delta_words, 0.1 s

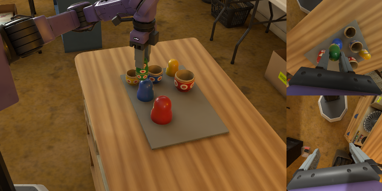R -327 514 403, 0 100 0, 69 0 72, 94. L 21 597 868, 0 100 -1, 44 1 90, 33. Base. Camera 768, 3 65 76, 100 -4 0

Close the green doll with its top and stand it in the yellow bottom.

R right 0 tipaway 0 L left 22 down 17 away 60 tipaway 0 close 33 B500500500
